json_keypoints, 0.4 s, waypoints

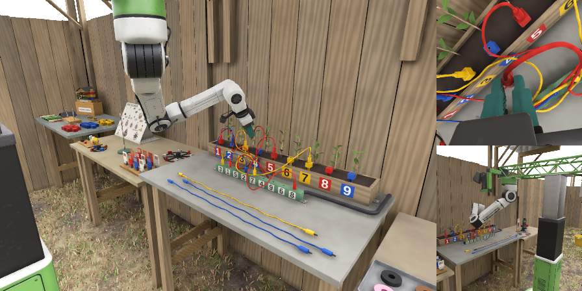R 849 5 220, 55 2 -84, -46 -83 -32, 12. Base. Camera -93 -712 538, 68 67 -30, 70 -72 -2
{"arm": {"points": [783.4, 3.0, 320.1, 856.8, 18.4, 225.0, 841.8, -8.5, 214.6]}, "base": [0.0, 0.0, 0.000]}

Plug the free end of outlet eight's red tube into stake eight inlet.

{"arm": {"points": [779.7, -130.0, 315.1, 853.2, -127.0, 219.8, 848.1, -146.3, 217.4]}}
